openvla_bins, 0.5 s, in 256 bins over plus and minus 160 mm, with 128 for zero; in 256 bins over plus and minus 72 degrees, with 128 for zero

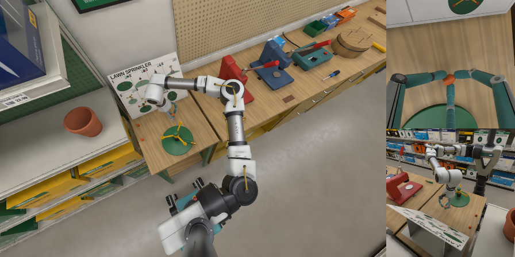R -132 -94 996, 18 22 96, 96 15 -22, 16, tips 0 -15 200, 12 7 200, -13 8 199. Camera 907, 0 -42 -91

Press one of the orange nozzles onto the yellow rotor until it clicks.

134 114 136 148 113 78 1 128 128 128 128 128 128 128 128 128
